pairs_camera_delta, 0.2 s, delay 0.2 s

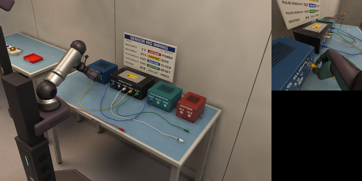R -313 -99 2067, 24 46 86, 87 28 -40, 0, tips 17 37 123, 16 58 125, 6 45 63, -10 43 56, -22 42 51. Base. Camera 1077, 3 -85 -53

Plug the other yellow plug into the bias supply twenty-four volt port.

position x=+5 y=-9 z=+13 rotation rx=+0.6 ry=-0.3 rz=-0.3 thumb thumb_x=+3 thumb_y=+32 thumb_z=-17 index index_x=+7 index_y=-34 index_z=-18 middle middle_x=+0 middle_y=+0 middle_z=-1 ring ring_x=+0 ring_y=+0 ring_z=+0 little little_x=+0 little_y=-1 little_z=+0 | base forward=+0 left=+0 turn_left=+0.0
